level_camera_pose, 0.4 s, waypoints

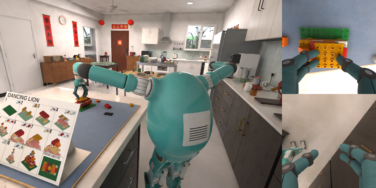R 721 384 1465, 1 100 -1, 95 -1 32, 45, tips 0 -32 146, 12 30 146, -12 31 147. L -463 398 1107, -1 100 2, -50 1 -86, 37, tips 0 24 145, 12 -30 147, -12 -30 146. Base. Camera 502, 1 31 95, 100 -4 0
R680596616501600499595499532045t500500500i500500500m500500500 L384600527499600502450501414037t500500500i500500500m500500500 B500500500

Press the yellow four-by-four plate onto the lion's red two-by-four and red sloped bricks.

R680595617501600499595499532046 L384601527501600502450502414022t500468485i500524492m500525493
